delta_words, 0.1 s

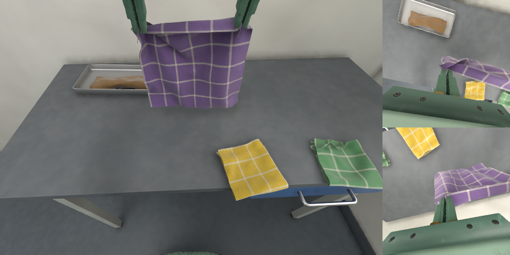R 98 135 370, -6 96 26, -100 -5 -4, 3. L -100 141 362, -6 97 25, 100 5 5, 3. Base. Head 0 52. Camera 1325, 0 79 62, 100 0 0

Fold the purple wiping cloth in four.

R right 1 open 3 L right 0 tipaway 0 open 3 B487539507 E500500
